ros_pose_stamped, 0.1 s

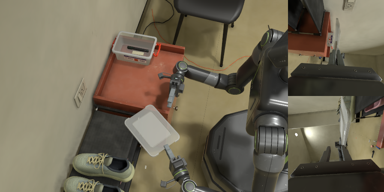R 483 3 568, 5 100 0, 0 0 -100, 35. L 448 216 530, 63 -78 0, 0 0 100, 3. Camera 366 824 1956, 15 -51 -85, -97 -25 -2
right_pose: {position: {x: 0.4829, y: 0.0030, z: 0.5678}, orientation: {x: -0.706, y: 0.018, z: -0.017, w: 0.707}}
right_gripper: {position: 0.0350}
left_pose: {position: {x: 0.4484, y: 0.2162, z: 0.5303}, orientation: {x: 0.668, y: 0.235, z: 0.235, w: 0.665}}
left_gripper: {position: 0.0031}

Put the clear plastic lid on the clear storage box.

right_pose: {position: {x: 0.4828, y: 0.0030, z: 0.5678}, orientation: {x: -0.706, y: 0.018, z: -0.017, w: 0.708}}
left_pose: {position: {x: 0.4300, y: 0.2243, z: 0.5403}, orientation: {x: 0.683, y: 0.180, z: 0.185, w: 0.683}}
left_gripper: {position: 0.0000}
